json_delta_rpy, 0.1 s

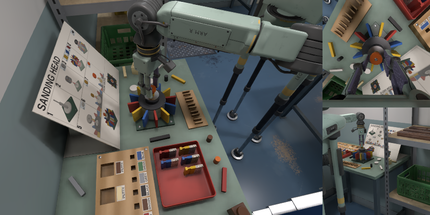R 731 -87 950, 0 0 -100, 94 34 0, 40. Base. Camera 939 286 1392, -34 -51 -79, -83 56 0

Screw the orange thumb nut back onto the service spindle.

{"arm": {"rotation": {"roll": 0.0, "pitch": 0.0, "yaw": -0.4}}}
